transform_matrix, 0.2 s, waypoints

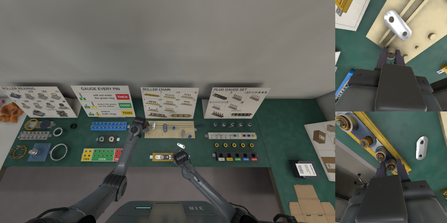R 201 -77 43, 0 0 -100, 87 -50 0, 32. L 420 183 28, 0 0 -100, -87 -50 0, 24. Base. Head 0 69. Camera 216 0 950, 36 0 -93, 0 -100 0
right matrix: 0.501 0.865 0.001 0.201 0.865 -0.501 0.000 -0.077 0.000 0.000 -1.000 0.043; gripper: 0.032
left matrix: 0.498 -0.867 -0.001 0.420 -0.867 -0.498 0.002 0.183 -0.002 0.000 -1.000 0.028; gripper: 0.024
base: 0.000 0.000 0.000
head: 0.000 1.198

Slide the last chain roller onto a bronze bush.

right matrix: 0.501 0.865 0.001 0.201 0.865 -0.501 0.000 -0.077 0.001 0.001 -1.000 0.057
left matrix: 0.498 -0.867 -0.001 0.417 -0.867 -0.498 0.002 0.181 -0.002 0.000 -1.000 0.040; gripper: 0.018
